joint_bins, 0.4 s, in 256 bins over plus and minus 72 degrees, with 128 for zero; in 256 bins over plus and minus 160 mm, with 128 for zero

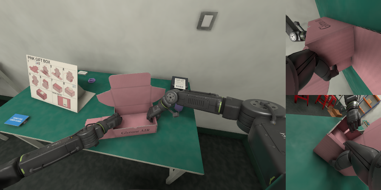R joints 73 34 -97 86 105 -50 -56, 485 -65 31, 1 -7 -100, -13 99 -7, 4, tips 12 34 102, 15 50 105, 3 51 104, -11 51 102, -23 50 92. L joints 21 56 -57 119 -11 -27 -11, 496 155 60, 88 14 -44, -14 99 3, 0, tips 15 -30 91, 16 -42 91, 5 -38 53, -9 -36 47, -18 -36 43. Torso joints 730. Base. Camera 133 -1 602, 70 0 -71, 0 -100 0

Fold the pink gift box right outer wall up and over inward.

122 128 131 124 133 129 119 0 126 116 136 129 136 132 128 132 130 128 129 128 128 128 128 128 128 128 128 128 128 128 2 128 128 128 128 128 128 128 128 128 128 128 128 128 128 128 128 128 128 128
